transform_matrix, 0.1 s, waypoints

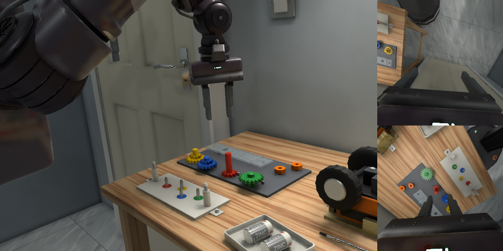R 498 -176 168, 0 0 -100, -74 68 0, 37. L 555 307 292, 0 0 -100, 0 100 0, 110. Base. Camera -135 -656 373, 71 65 -28, 65 -75 -9
right matrix: -0.677 -0.736 -0.003 0.498 -0.736 0.677 0.000 -0.176 0.002 0.002 -1.000 0.168; gripper: 0.037
left matrix: -1.000 0.001 -0.001 0.555 0.001 1.000 0.000 0.307 0.001 0.000 -1.000 0.292; gripper: 0.110
base: 0.000 0.000 0.000

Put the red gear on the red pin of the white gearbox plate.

right matrix: -0.440 -0.898 0.002 0.518 -0.898 0.440 0.005 -0.173 -0.005 0.000 -1.000 0.128; gripper: 0.034
